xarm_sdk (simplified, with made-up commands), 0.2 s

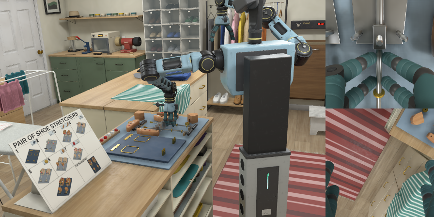R 469 62 1375, 0 0 -100, 0 100 0, 112, tips 19 -66 131, 19 66 131, -19 66 131, -19 -66 131. L 319 410 915, 0 0 -100, 88 -47 0, 4, tips 19 9 131, 19 -11 131, -19 -11 131, -19 9 131. Base. Camera -1503 590 1605, 95 -7 -31, -9 -99 -5
right.set_servo_cartesian([468.8, 62.4, 1375.2, -179.9, -0.1, -180.0])
right.set_gripper_position(850)
right.move_thumb(18.6, -65.9, 131.2)
right.move_index(18.6, 65.7, 131.2)
right.move_middle(-18.6, 65.7, 131.2)
right.move_ring(-18.6, -65.7, 131.2)
left.set_servo_cartesian([319.3, 409.5, 914.8, 179.8, 0.1, 61.8])
left.set_gripper_position(30)
left.move_thumb(18.6, 9.1, 131.4)
left.move_index(18.6, -10.9, 131.1)
left.move_middle(-18.6, -11.0, 131.1)
left.move_ring(-18.6, 9.3, 131.4)
base.move(0.0, 0.0, 0.0)

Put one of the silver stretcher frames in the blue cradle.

right.set_servo_cartesian([468.8, 62.6, 1375.2, -179.9, 0.0, -180.0])
left.set_servo_cartesian([318.6, 408.9, 923.4, 179.8, 0.1, 61.9])
left.set_gripper_position(0)
left.move_thumb(18.6, -3.6, 125.6)
left.move_index(18.6, 4.7, 123.4)
left.move_middle(-18.6, 4.7, 123.4)
left.move_ring(-18.6, -7.2, 122.9)
base.move(-0.1, 0.0, 0.0)
